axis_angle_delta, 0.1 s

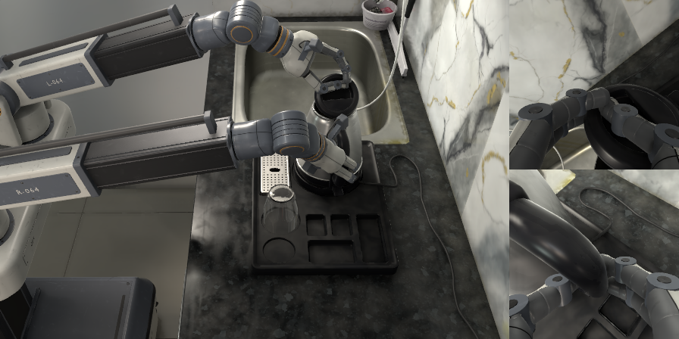R 826 -85 149, 50 44 -75, 67 -74 1, 13, tips 0 -17 145, 12 8 146, -12 17 146. L 828 39 284, 84 1 -54, -37 -73 -58, 0, tips 0 13 144, 12 5 141, -12 -13 147. Camera 657 -992 1008, -1 72 -69, 100 1 -2

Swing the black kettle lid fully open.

right position: 0.0 0.0 0.1; rotation: 0.98 -0.03 0.18 0.2; gripper: 0.0; thumb: 0.0 1.9 -0.8; index: 0.0 -1.4 -0.7; middle: 0.0 -1.5 -0.6
left position: 0.1 -1.5 0.9; rotation: 0.95 -0.30 0.00 9.5; thumb: 0.0 -1.9 -1.0; index: 0.0 0.3 -0.2; middle: 0.0 2.1 -0.9
